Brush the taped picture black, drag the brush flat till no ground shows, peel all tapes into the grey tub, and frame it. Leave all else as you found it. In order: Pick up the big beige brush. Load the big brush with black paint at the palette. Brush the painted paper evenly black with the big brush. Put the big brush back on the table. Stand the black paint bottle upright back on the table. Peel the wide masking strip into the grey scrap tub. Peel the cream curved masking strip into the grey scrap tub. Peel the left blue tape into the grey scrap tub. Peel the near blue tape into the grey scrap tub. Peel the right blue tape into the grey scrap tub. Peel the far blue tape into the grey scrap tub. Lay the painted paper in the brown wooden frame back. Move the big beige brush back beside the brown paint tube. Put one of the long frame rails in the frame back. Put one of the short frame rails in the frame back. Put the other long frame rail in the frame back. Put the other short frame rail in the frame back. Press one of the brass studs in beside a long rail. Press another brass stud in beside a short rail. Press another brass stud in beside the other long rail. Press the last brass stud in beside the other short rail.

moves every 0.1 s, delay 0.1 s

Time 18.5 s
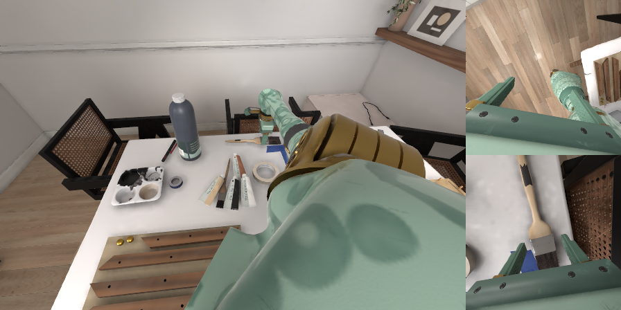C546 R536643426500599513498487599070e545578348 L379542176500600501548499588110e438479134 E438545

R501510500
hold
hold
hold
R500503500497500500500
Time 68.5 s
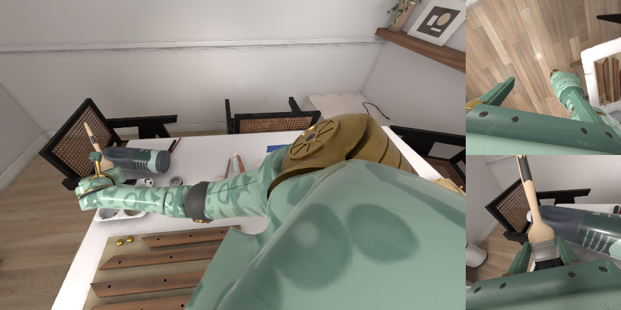C546 R388623362457547577587499549050e483593310 L379542176500600501548499588110e438479134 E438545

R541482510497498501500
R550490512497498501500e546521512
R551492512496498500500e546517512
R551493511496499500500e544513508
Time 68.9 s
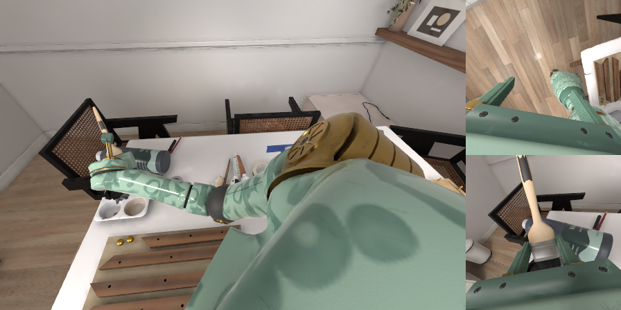C546 R403613365454550573585502552050e497600314 L379542176500600501548499588110e438479134 E438545

R552494510496500500500e543510506
R552494510495500499500
R553495510495500499500
R553496509495501499500
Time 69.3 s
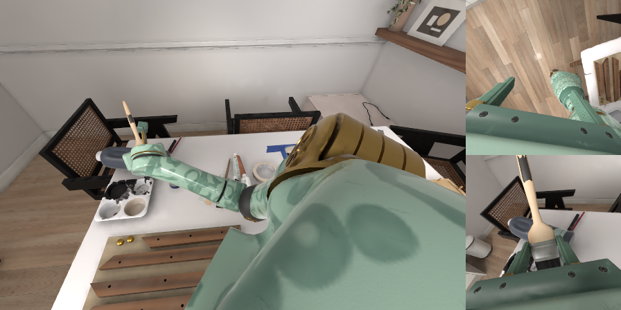C545 R425610370453556569585506553050e516605317 L379542176500600501548499588110e438479134 E438545

R553497508495502499500
R553498508495502499500e542498501
R553498508495502499500e543496501
R554499507495503498500e541495498
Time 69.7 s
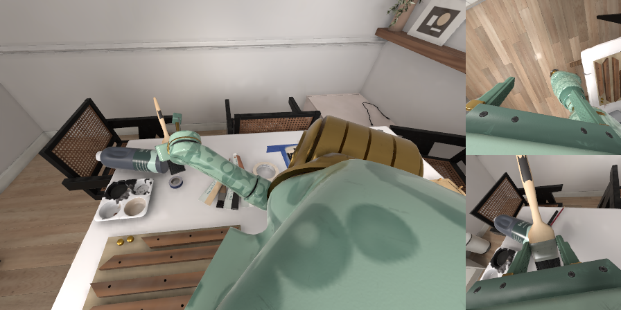C545 R448608373455561565585509551050e535606317 L379542176500600501548499588110e438479134 E438545

R554500506495503498500e541493495
R554500505496504498500e541491492
R555500504496504498500
R555501504495504497500
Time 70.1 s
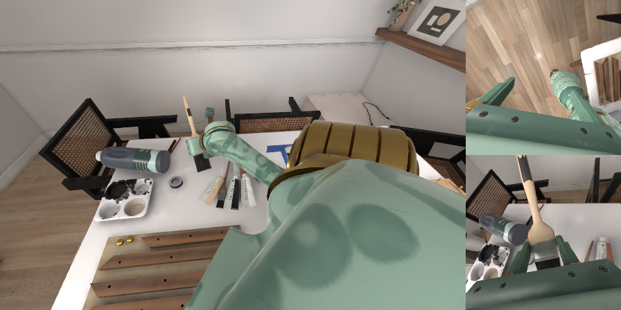C546 R472608375458567562587511547050e554603315 L379542176500600501548499588110e438479134 E438545

R555502503495505497500
R555503502496505498500
R555503501496505498500
R555503499496506497500
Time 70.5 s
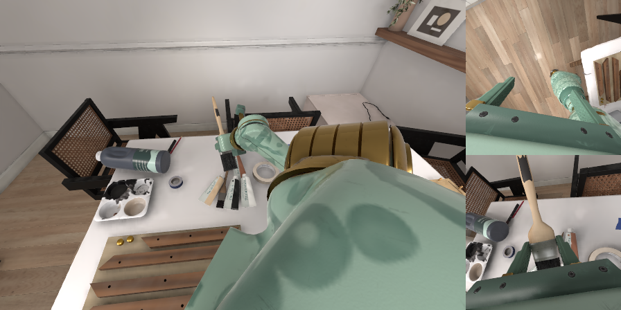C546 R495608376464572559590511542050e571597307 L379542176500600501548499588110e438479134 E438545

R555504498496506497500
R555505498497506497500
R555505497497506497500
R554505495497506497500
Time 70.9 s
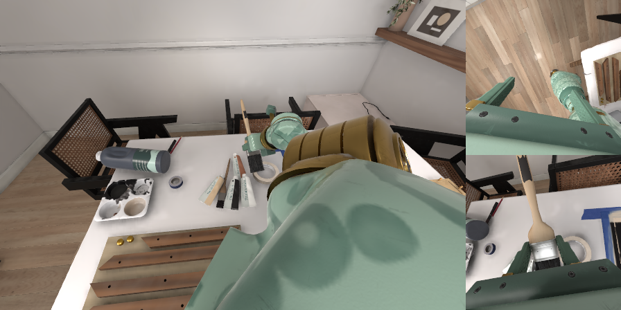C546 R519610375472577557594509534050e583590295 L379542176500600501548499588110e438479134 E438545

R553505494498506498500
R553505494498506498500e510487468
R553505493498506497500e507488470
R553506491499506497500
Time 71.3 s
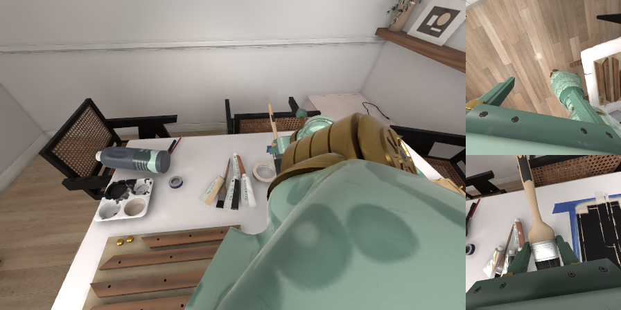C545 R543612373479580556597508525050e590583281 L379542176500600501548499588110e438479134 E438545

R553506490499506497500
R552506489500506498500e501490472
R551506488500506498500e491503473
R552506486500506497500e489505476
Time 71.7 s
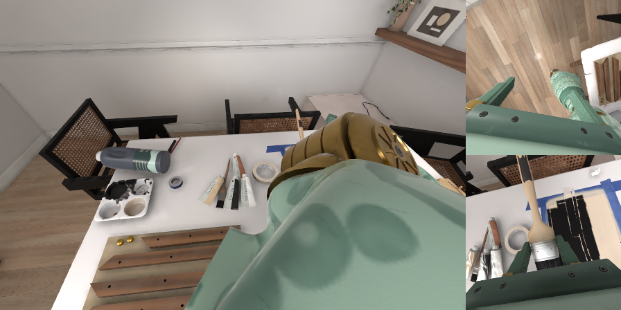C545 R566615369487582556599504516050e592577268 L379542176500600501548499588110e438479134 E438545

R551507486501505497500e493499479
R550507485501505498500e496495481
R550506484502506498500
R550506483502505498500
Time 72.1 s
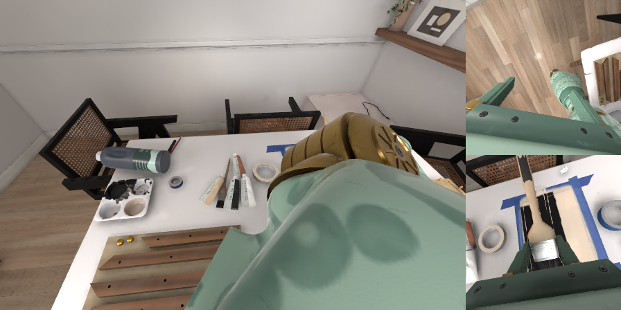C545 R589618362494582558600501508050e589577258 L379542176500600501548499588110e438479134 E438545

R547506483502505498500
R528504489
R509501497
hold
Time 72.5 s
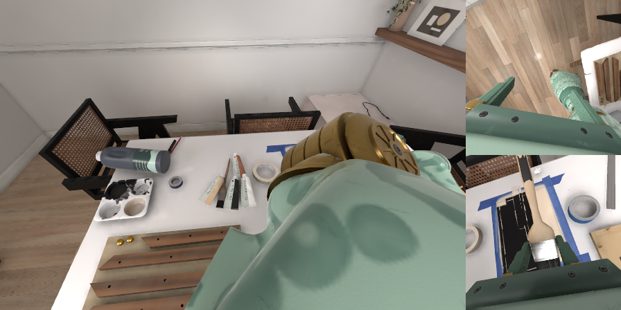C545 R607620356500580560600499502050e588575253 L379542176500600501548499588110e438479134 E438545

hold
hold
hold
R499519502e493513505
